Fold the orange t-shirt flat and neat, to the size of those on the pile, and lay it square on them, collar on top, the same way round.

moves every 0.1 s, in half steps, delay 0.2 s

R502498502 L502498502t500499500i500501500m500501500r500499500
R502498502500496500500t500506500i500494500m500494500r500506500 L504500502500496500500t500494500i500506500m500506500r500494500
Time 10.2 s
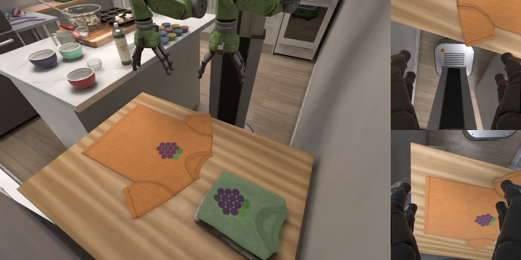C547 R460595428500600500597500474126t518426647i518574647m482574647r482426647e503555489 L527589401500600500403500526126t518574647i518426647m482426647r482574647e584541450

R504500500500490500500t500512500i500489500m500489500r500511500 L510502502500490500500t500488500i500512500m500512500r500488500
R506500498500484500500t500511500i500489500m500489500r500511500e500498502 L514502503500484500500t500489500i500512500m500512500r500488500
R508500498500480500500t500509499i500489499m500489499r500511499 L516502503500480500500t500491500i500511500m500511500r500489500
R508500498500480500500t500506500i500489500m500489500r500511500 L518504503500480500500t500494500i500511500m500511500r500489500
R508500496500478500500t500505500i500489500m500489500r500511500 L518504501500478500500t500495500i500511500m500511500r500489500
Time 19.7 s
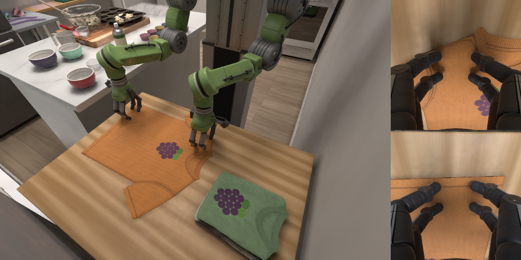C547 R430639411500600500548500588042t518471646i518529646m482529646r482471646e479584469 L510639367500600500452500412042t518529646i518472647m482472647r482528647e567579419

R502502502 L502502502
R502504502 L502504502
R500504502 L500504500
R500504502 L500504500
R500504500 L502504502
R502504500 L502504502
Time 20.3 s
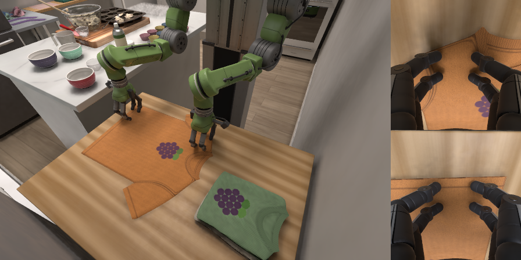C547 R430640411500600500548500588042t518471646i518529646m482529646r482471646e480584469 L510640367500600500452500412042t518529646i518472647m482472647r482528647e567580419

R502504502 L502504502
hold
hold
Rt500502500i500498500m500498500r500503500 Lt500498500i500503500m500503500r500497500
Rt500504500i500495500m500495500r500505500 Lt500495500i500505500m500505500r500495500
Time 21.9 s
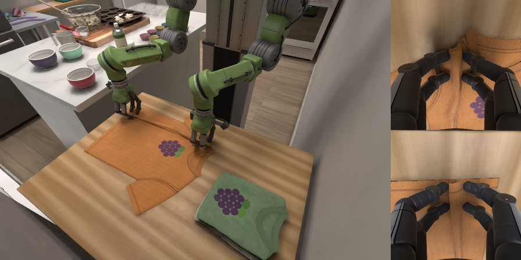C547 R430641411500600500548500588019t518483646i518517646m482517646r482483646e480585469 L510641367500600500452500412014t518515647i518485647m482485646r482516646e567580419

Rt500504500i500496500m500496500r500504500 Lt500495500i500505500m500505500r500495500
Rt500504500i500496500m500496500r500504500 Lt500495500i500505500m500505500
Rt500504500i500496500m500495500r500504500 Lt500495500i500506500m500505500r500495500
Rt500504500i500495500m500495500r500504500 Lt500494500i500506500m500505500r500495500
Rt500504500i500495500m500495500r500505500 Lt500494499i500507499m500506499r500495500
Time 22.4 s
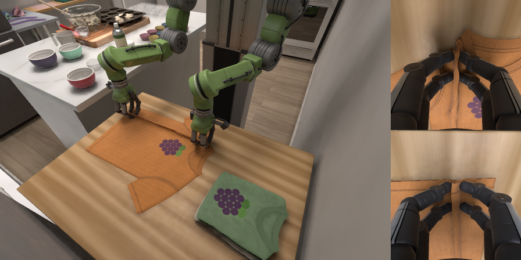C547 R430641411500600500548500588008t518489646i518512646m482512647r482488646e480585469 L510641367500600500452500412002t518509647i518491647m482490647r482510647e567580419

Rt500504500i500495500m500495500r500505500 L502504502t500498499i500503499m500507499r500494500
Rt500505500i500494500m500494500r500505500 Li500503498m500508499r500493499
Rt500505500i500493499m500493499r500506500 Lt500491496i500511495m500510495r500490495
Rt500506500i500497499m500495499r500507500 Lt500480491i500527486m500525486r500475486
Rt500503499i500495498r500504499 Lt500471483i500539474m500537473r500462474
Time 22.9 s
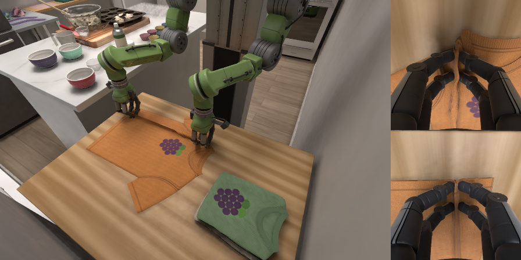C547 R430640411500600500548500588003t518492647i518510648m482509648r482491648e480584469 L510640367500600500452500412002t518509648i518491648m482492649r482509649e567580419

Rt500514493i500478490m500479490r500519490 Lt500468480i500543469m500541469r500459470
Rt500524485i500463478m500464478r500533478
Rt500531479i500455467m500455467r500542468
Rt500531480i500455468 Lm500541470
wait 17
R500502500 L500500500
R500498498 L500496498
R498492496 L498488494
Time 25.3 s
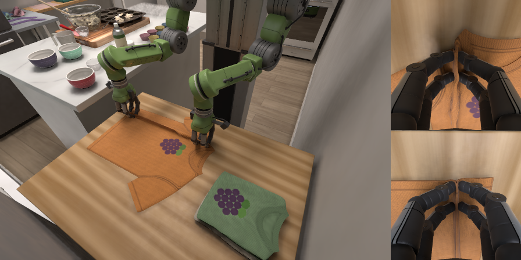C547 R430640411500600500548500588000t518494647i518510648m482509648r482493648e480585469 L510641367500600500452500412000t518507647i518491648m482492647r482508647e567580419

R496486494 L496482492
R494482490498500498500 L493476488498500498500
R493478488 L493472482498502498500
R489474482498502498500 L489468477
R487470477 L485464471500502498500
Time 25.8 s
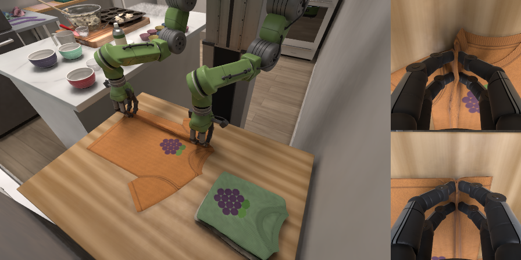C547 R428637408501600499548500588000t518494647i518510648m482509648r482493648e478584467 L508636364501600499452500412000t518507647i518491648m482492647r482508647e564579417

R483470473500504498500 L480464465500502496500
R482470469 L478464461498504496500
R485470473498502498500 L480462465
R487470477498502498500 L483462471498502498500
R487472483498502498500 L485464475498502498500
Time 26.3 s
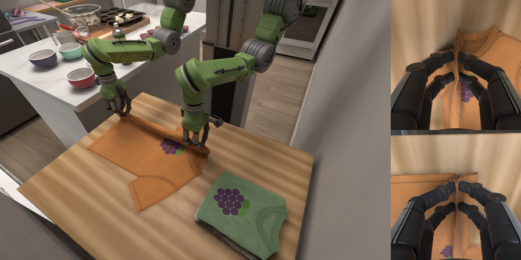C547 R424629401503600498550500587000t518494647i518510648m482509648r482493648e472581459 L503626355503600499450500414000t519507647i518491648m482492647r482508647e556576409

R489474484498502498500 L487470479
R496484490 L493482488
hold
hold
hold
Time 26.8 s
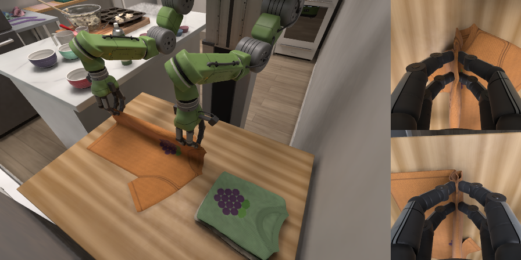C547 R421624397504600497551500586000t518494647i518510648m482509648r482493648e468579456 L500620350504600498449500414000t519507647i518491648m482492647r482508647e552573404

hold
R500500502
hold
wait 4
R498492496500502498500 L496488492498502498500
R494484490 L487474483498504498500
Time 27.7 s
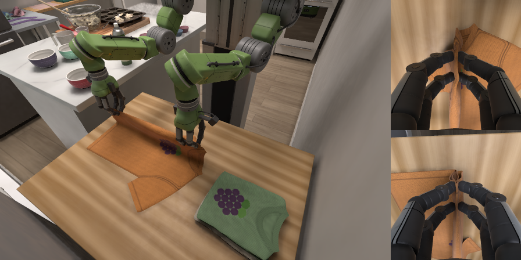C547 R421624397504600497551500586000t518494647i518510648m482509648r482493648e468579456 L500620350504600498449500414000t519507647i518491648m482492647r482508647e552573404

R489478486498504498500 L481466477498504496500
R487476485498504496500 L479462473498504496500
R485474483498504496500 L479458471498504496500
R483472485498504496500 L479456473498504496500
R485474485496506496500 L477458473496504496500
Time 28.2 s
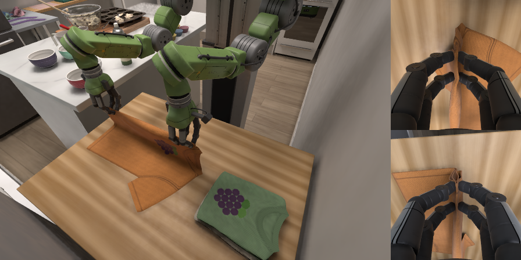C547 R418619393507600496554500584000t518494647i518510648m482509648r482493648e464575452 L495611344507600496446500416000t519507647i518491648m482492647r482508647e545567398

R485472485496506496500 L477458473496506496500
R487474487498504496500 L477460475498506496500
R487476487498504496500 L479464479498504498500
R489480488 L483468481496502498500
R492484492498502498500 L487474485498502498500
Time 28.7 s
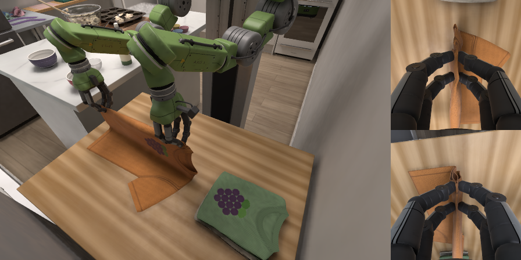C547 R414613389510599493557500582000t518494647i518510648m482509648r482493648e460572448 L489602337510599493442500418000t519507647i518491648m482492647r482508647e538560392

R496490496 L494484492
hold
hold
hold
R502498502
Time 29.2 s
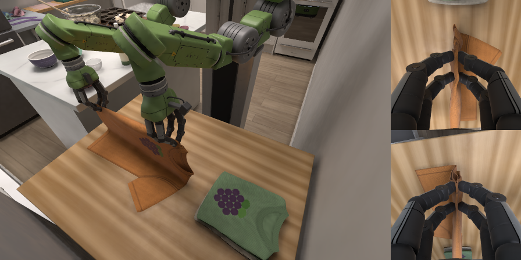C547 R413610387511599492559500581000t518494647i518510648m482509648r482493648e457569446 L486597334511599492442500419000t519507647i518491648m482492647r482508647e534556389

hold
hold
hold
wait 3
R506498508500502500500 L502498502500502500500
R513498513500504500500 L504498502500506500500
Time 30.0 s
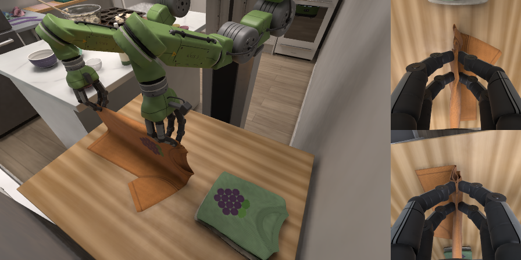C547 R413610388511599492558500581000t518494647i518510648m482509648r482493648e457569446 L486597334511599492442500419000t519507647i518491648m482492647r482508647e534556389

R517498517500506500500 L506498504500506500500
R519498521500508500500 L506500506500506500500
R519498523500508500500 L506500506500508500500
R521500525500508500500 L506498504500510500500
R523498525500510500500 L506498504500510500500
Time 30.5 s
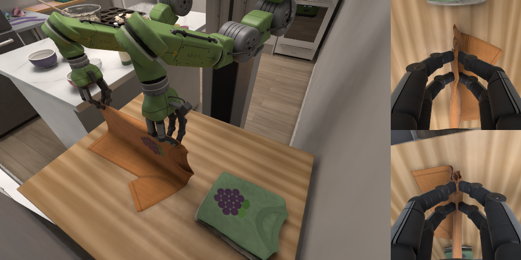C547 R416610391511599491562500579000t518494647i518510648m482509648r482493648e461570449 L487597335511599492438500421000t519507647i518491648m482492647r482508647e535556390

R525498527500510500500 L506498506500508500500
R527500529500510500500 L506498506498510500500
R527500529500510500500 L506498506498510500500
R525498529500510498500m500456468 L506500506500510500500
R525498529500508498500 L504498506500510500500
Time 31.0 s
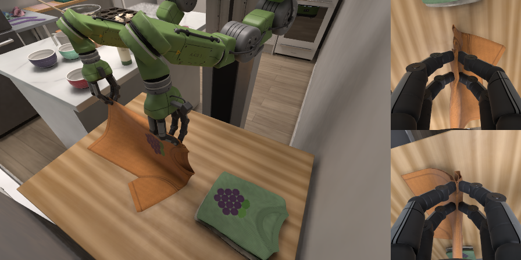C547 R422610398510599490569501572000t518494647i518510648m482509648r482493648e469571458 L488597336510599490431500428000t519507647i518491648m482492647r482508647e537557392

R525500527502508500500 L504498506500510500500
R523500525502508500500 L504500506500508500500
R521498521500508500500 L504500506500508500500
R521498519500508500500 L502498506500506500500
R519500517500506500500 L502498504500506500500
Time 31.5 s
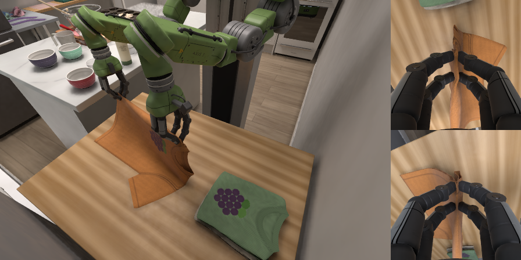C547 R429610405509599489575500566000t518494647i518510648m482509648r482493648e475572465 L489597337509599489425500434000t519507647i518491648m482492647r482508647e538557393

R515500515500504500500 L504500504
R513504511500502502500 L512508507500502502500
R514510509500500504500e513518511 L519518511498500506500e510506508
R516514509500498506500 L525524513498498508500
R516514509498498506500 L527526517498498508500
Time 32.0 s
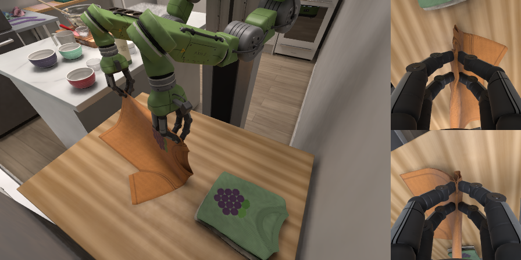C547 R433611409507599489578501563000t518494647i518510648m482509648r482493648e480573469 L490599338508599489422499437000t519507647i518491648m482492647r482508647e541559396

R517516511498498508500 L527526519498498508500
R519516511498496508500 L527530519498496508500
R519518511498496508500 L529532517498496508500
R517518511498498508500 L527530517498498508500
R517518513498498508500 L525528517498498506500
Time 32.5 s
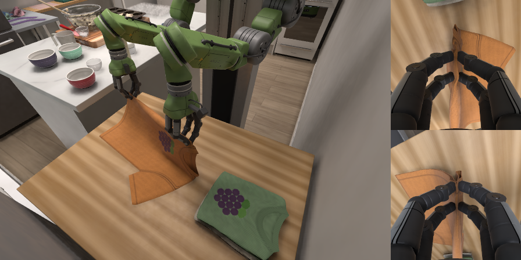C547 R437615411501599488575507565000t518494647i518510648m482509648r482493648e485578475 L497606343501599488425492435000t519507647i518491648m482492647r482508647e550566403

R515516511496498506500 L523524517498498506500
R508508508 L515514511
R504502504
hold
hold
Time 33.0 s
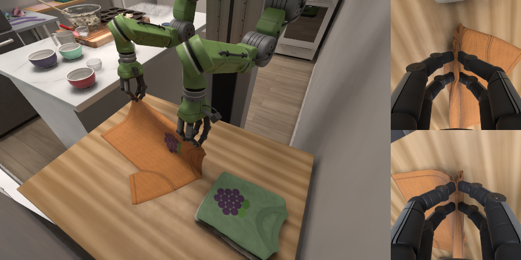C547 R440619413496599486574512566000t518494647i518510648m482509648r482493648e488579480 L502612346496599486426488434000t519507647i518491648m482492647r482508647e556570408

hold
hold
R502498502500500502500
R502498504 L502500504
R508504510500500502500 L511508512498498502500
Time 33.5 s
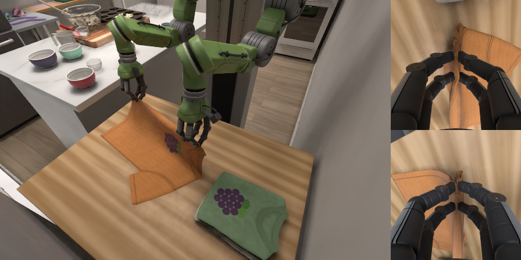C547 R440619413496599486574512566000t518494647i518510648m482509648r482493648e488579480 L502612346496599487426488434000t519507647i518491648m482492647r482508647e556570408

R517512515498498504500 L521516519496498506500
R521514519496498506500 L529522523496498506500
R523514521496498506500 L529524525498498506500
R523516519498498506500 L529526525498498506500
R521518517498498506500 L527526523498498506500
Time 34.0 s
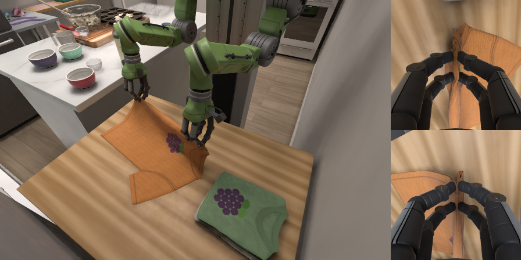C547 R443622416493599485573516567000t518494647i518510648m482509648r482493648e493579487 L506616350493599485427484433000t519507647i518491648m482492647r482508647e562573415

R519518517498498506500 L525526521496498506500
R517516515496498508500 L523526521496498506500
R517518515496498508500 L523526523498498506500
R517518517496496506500 L523526521498498506500
R517518519496498506500 L523526521496498506500
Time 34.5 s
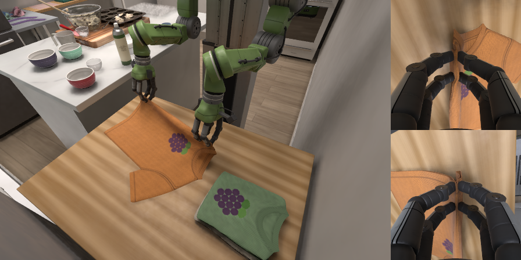C547 R448627420486598482570522568000t518494647i518510648m482509648r482492648e497578497 L513623355487598482430478432000t519507647i518491648m482492647r482508647e571575425

R519518519496498506500 L523526523496498506500
R519520519496498504500 L523526523496498506500
R519522519496498504500 L523528523496498506500
R519522519496500506500 L521528521496498506500
R519520519496500506500 L521526521496500506500
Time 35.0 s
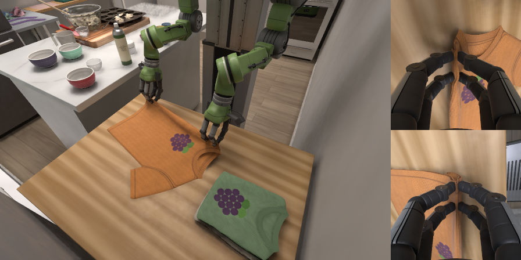C547 R453632425482596479567528569000t518494647i518510648m482509648r482492648e499574508 L519631361482596479433472431000t519507647i518491648m482492647r482508647e578575435

R517520517496498504500 L521524521496500504500
R517520517496498504500 L519522519496498504500
R515516515 L515518517496498504500
R511512512498500502500 L513514513
R508508508498500502500 L508510508
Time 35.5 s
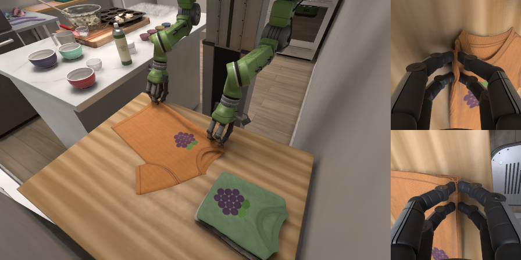C547 R458637430478594476565533568000t518494647i518510648m482509648r482492648e495570518 L524637367478594476435467432000t519507647i518491648m482492647r482508647e584573444

R506506506 L506506504
Re492508508 Le502522508
Re496510504
L500500498
hold
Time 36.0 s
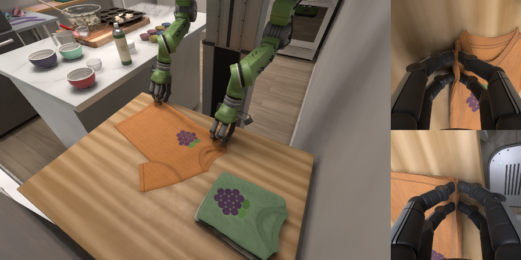C547 R459639432477594475565534568000t518494647i518510648m482509648r482492648e493569521 L526639369477594475435466432000t519507647i518491648m482492647r482508647e585574446

hold
hold
hold
R498502498 L498502498
hold
L500500498
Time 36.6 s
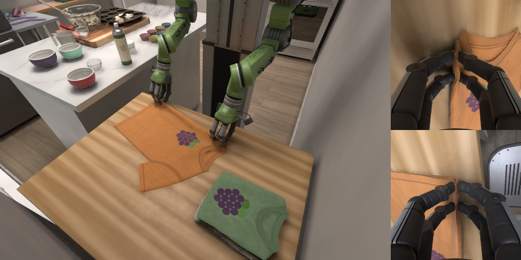C547 R459639432477594475565534568000t518494647i518510648m482509648r482492648e493569521 L526639368477594475435466432000t519507647i518491648m482492647r482508647e585575446

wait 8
Rt501525483i500462474m500462474r500536474 Lt500475484i500537475m500535476r500465476
R500498500t501506494i500484490m500485490r500514490 L500498500t500494493i500515490m500513490r500487490
Rt501484499i500511498m500512498r500487498 Lt500515498i500488498m500487498r500512498
R502498500t501478499i500520499m500521499r500479499 L500498500t500521500i500479500m500479500r500520500
Rt500477500i500525500m500524500r500476500 L502498500t500523501i500475501m500475501r500524501
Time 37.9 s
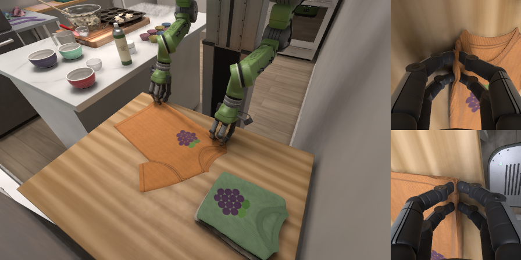C547 R459639432477594475565534568002t518490646i518508646m482509646r482491646e494569521 L526639368477594475435466432002t519510645i518492645m482492645r482509645e585575446

R500498500t500488500i500516501m500516501r500484501 L502496500t500512501i500484501m500484501r500515501
R500496500t500497500i500505500m500505500r500495500 Lt500503500i500495500m500494500r500505500
L500498500m500500501
Lm500502500
R500498500t500501500 L500498500t500499500
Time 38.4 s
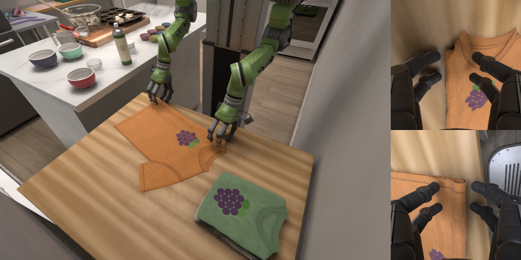C547 R459638432477594475565534568044t519470646i518530646m482530646r482470646e493569521 L526638368477594475435466432044t519530646i518470646m482470646r482530646e585575446

Lm500501500e502506506
R500496500 L500498500
L500496500
R502498500
R502498500e496498502 L502498500e500506504
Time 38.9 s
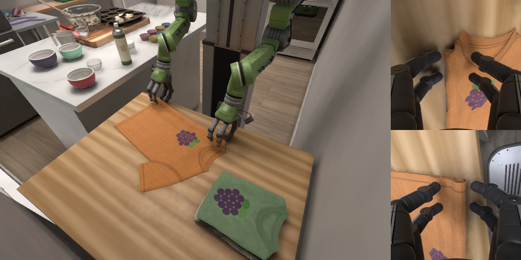C547 R460637432477594475565534568043t519471646i518529646m482530646r482470646e493569521 L526638369477594475435466432042t519529646i518471646m482471647r482529646e585575447

R500496500 L502498500
R502492502 L502492502
R502484502 L502484504
R502476502 L502476502
R500470500 L500470498
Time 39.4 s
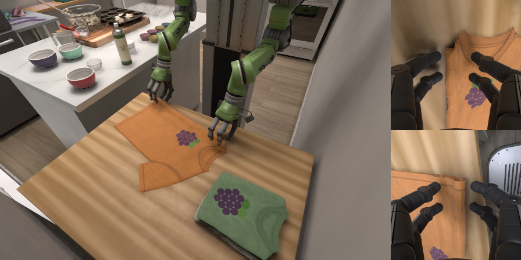C547 R460636432477594475565534568043t519471646i518529646m482530646r482470646e492568522 L526636369477594475435466432042t519529646i518471646m482471647r482529646e585575447

R498472496504500498500 L496472496504500498500
R494474492508500494500e521524471 L494476494508500494500e493502488
R489476488510500492500 L489476488508500492500
R487478485510500492500 L487478483510500492500
R483480479510500492500 L483480479510500492500
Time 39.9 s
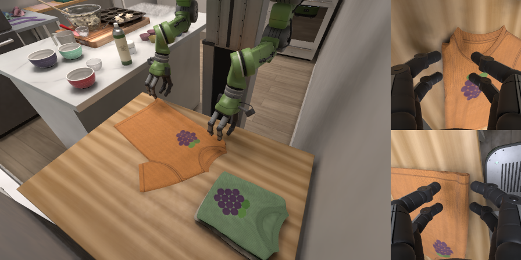C547 R459628432480596479566529569043t519471646i518529646m482530646r482470646e496571517 L525628368480596479434471431042t519529646i518471646m482471647r482529646e583575443

R479480477510500492500 L479480477510500492500
R475482473508500492500 L475482475510500492500
R473484471508500494500 L473482471508500492500
R468484465510500494500 L468484465508500492500
R466486462510500492500 L464486462508500494500
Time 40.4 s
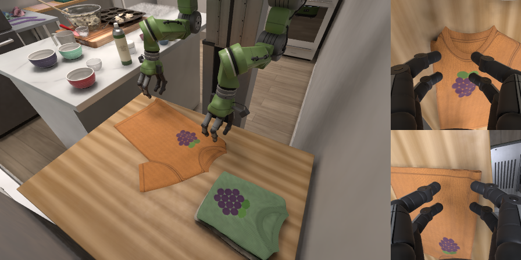C547 R454624426487598486568519571043t519471646i518529646m482530646r482470646e497576504 L521624363487598486432481429042t519529646i518471646m482471647r482529646e576577433

R462486458508500492500 L460486458508500494500
R458488456508500492500 L458488456510500492500
R454490452510500492500 L454488452510500492500
R451490448510500494500e448504414 L451490448508500494500e466490460
R449492442508502494500 L447492444508500494500e438484427
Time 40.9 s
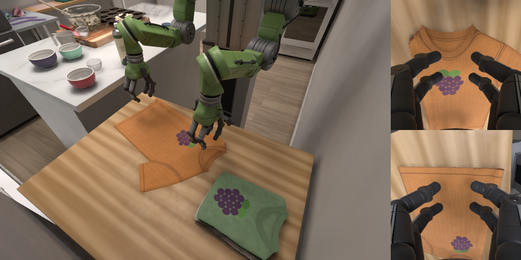C547 R443620414496600495569507572043t519471646i518529646m482530646r482470646e486580479 L509620351496600495431493428042t519529646i518471646m482471647r482529646e559577411

R449494444506502494500 L447492444508500492500
R468494465504500496500 L466494466504500496500
L492498490
hold
hold
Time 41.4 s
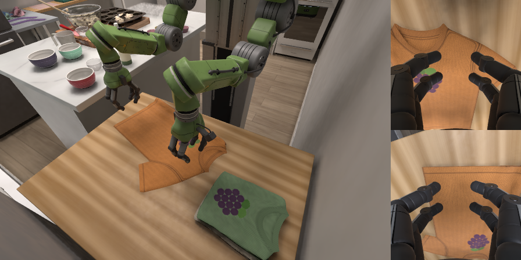C547 R432619403501600500569499572043t519471646i518529646m482530646r482470646e475579463 L498619340500600500431501427042t519529646i518471646m482471647r482529646e548573398

hold
L500500500
R498506498 L498506498
R498514498 L498514498
R500522500 L500522500
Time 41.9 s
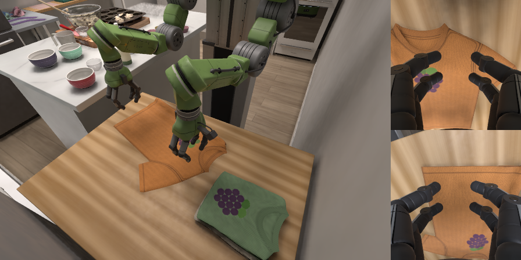C547 R433619404500600500569500572043t519471646i518529646m482530646r482470646e476579463 L499619341500600500431500427042t519529646i518471646m482471647r482529646e548573398

R500528502 L500526502
R500530500 L500532502
R498534500 L500534500
R498538500 L500536498
R498538498 L498538498500500500500
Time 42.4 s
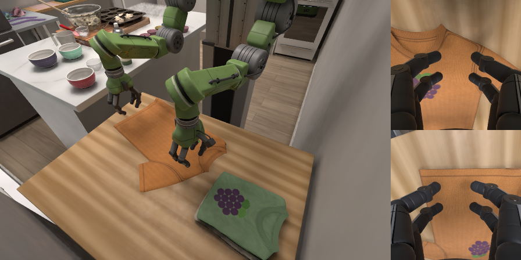C547 R432627403500600500569500572043t519471646i518529646m482530646r482470646e476582464 L498627340500600500431500427042t519529646i518471646m482471647r482529646e548576398

R498536498 L498536500
R500534500 L498534500
R500528500 L500530500
R500524500 L500524500
R500516500 L500516500
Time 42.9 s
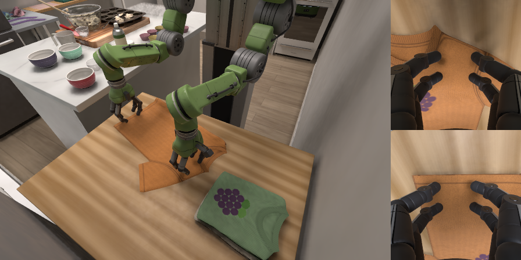C547 R432637402500600500569500572043t519471646i518529646m482530646r482470646e476585464 L497637340500600500431500428042t519529646i518471646m482471647r482529646e548579398

R502510502 L502510502
R502506502 L502504502
R502504502 L502504502
R500502502 L500504502
R500504502 L500504502
